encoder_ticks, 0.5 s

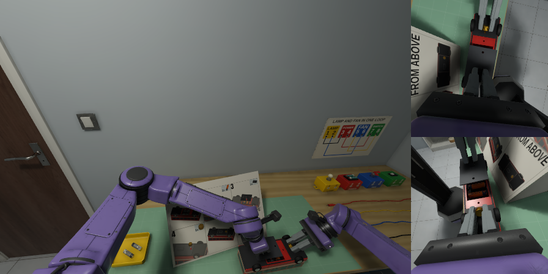R joints 81 26 72 49 116 101 -145, 552 -130 86, -41 63 -66, 83 55 0, 16. L joints 90 30 77 109 53 65 10, 478 -20 122, 27 -34 -90, -84 -55 -4, 11. Torso joints 737. Base. Camera 131 40 721, 79 38 -47, 43 -90 0
2975,2347,2862,2602,3364,3198,396,16,3070,2389,2921,3290,2656,2786,2167,11,737,0,0,2048

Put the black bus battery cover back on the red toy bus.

2970,2343,2859,2594,3362,3195,392,0,3035,2292,2920,3170,2645,2757,2173,0,736,0,0,2048
